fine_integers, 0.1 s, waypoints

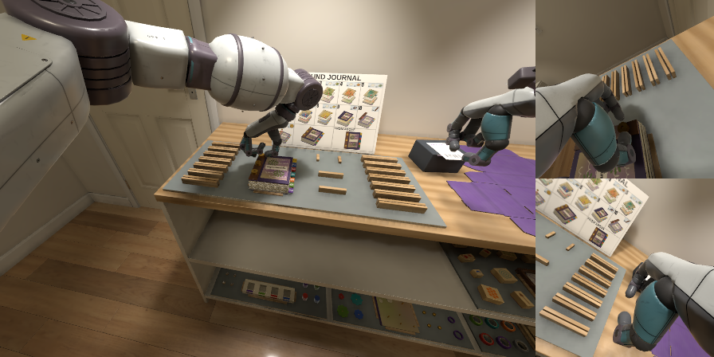R 741 -351 172, 0 0 -100, 100 -1 0, 16, tips 24 33 133, 26 84 136, 9 54 93. L 837 147 55, 0 1 -100, 24 -97 -1, 12, tips 24 -35 133, 26 -82 135, 9 -54 92. Base. Camera 265 16 413, 78 15 -61, 18 -98 0
74088,-35122,17242,22254,22142,-42,1594,2411,3288,13338,2573,8399,13566,867,5444,9281,83696,14720,5519,-31139,-3731,-14,1221,2389,-3518,13340,2586,-8159,13496,865,-5399,9227,0,0,0

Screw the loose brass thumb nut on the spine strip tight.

74149,-35140,17239,22410,21982,-2,1698,2384,3204,13319,2574,8405,13562,868,5399,9204,83711,14696,5505,-31087,-3666,66,1264,2378,-3544,13336,2586,-8059,13496,865,-5399,9327,51,-47,-2
